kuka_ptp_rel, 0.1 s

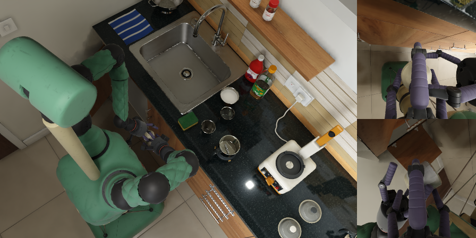R joints 7 26 85 69 83 36 -89, 315 86 860, 0 83 -56, 0 -56 -83, 84. L joints 21 32 58 112 -18 -50 25, 335 88 853, 50 -35 -79, 43 -69 58, 72. Torso joints 359. Camera -5 -418 2508, 28 27 -92, 80 -60 7

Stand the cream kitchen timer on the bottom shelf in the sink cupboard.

R: PTP_REL {A1 2.66, A2 -2.97, A3 -1.10, A4 3.38, A5 -2.81, A6 0.18, A7 0.78}
L: PTP_REL {A1 0.13, A2 -0.03, A3 -0.05, A4 0.02, A5 -0.10, A6 0.07, A7 -0.03}
L: GRIP(62.8)
